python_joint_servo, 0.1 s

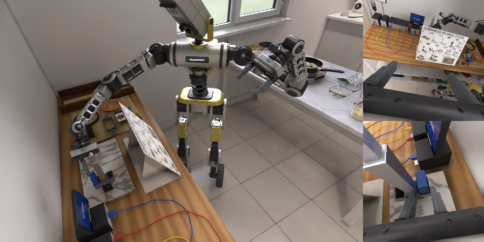R joints 64 47 -74 41 -59 50 -66, 628 -393 127, 52 43 -74, 63 -77 0, 29. L joints 23 62 26 131 -66 92 -2, 326 237 446, 40 -70 -59, -84 -54 8, 110. Torso joints 475. Base. Camera 1063 149 849, -75 -20 -64, -21 98 -5
right.servo_j([1.120, 0.825, -1.292, 0.722, -1.033, 0.872, -1.152])
right.gripper.move(0.029)
left.servo_j([0.399, 1.077, 0.449, 2.288, -1.156, 1.602, -0.036])
left.gripper.move(0.110)
torso.move(0.475)
base.move(0.000, 0.000, 0.000)

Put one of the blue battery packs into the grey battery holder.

right.servo_j([1.131, 0.848, -1.298, 0.757, -1.041, 0.874, -1.129])
right.gripper.move(0.034)
